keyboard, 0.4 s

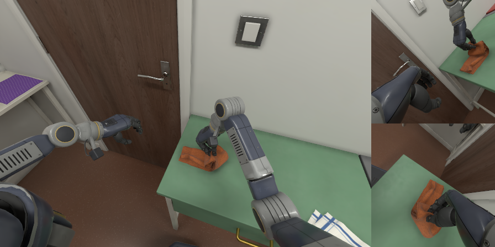R 103 580 365, 36 92 -16, -83 39 39, 2, tips 16 35 127, 22 53 126, 4 51 127, -13 47 122, -28 49 110. L -196 511 393, 24 94 24, -65 34 -68, 37, tips 15 -21 124, 21 -73 126, 4 -72 126, -13 -73 121, -28 -75 109. Base. Camera 1455, 0 75 67, 100 0 0

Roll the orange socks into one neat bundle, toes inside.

R> a27 f16 w17 k3 q12 l9 x2
